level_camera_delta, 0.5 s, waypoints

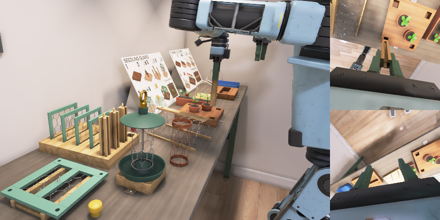R 474 103 1178, 0 100 1, -64 1 -77, 66. L 217 168 964, 0 100 -1, 36 1 93, 22. Base. Camera 1225, 1 32 95, 100 -4 0

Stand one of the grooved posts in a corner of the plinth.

R500500500 L506549504500504500479
